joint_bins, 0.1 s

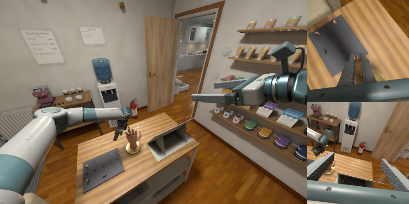R joints 73 51 -23 144 -106 89 39, 525 -185 670, 76 50 -41, 59 -80 12, 128. L joints 83 33 -105 85 72 -92 -26, 656 325 202, -3 43 -90, 99 14 4, 16. Torso joints 893. Base. Camera 146 5 841, 85 5 -52, 6 -100 0

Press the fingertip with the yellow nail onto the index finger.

128 128 128 128 128 128 128 255 127 126 133 118 137 123 143 0 128 128 128 128
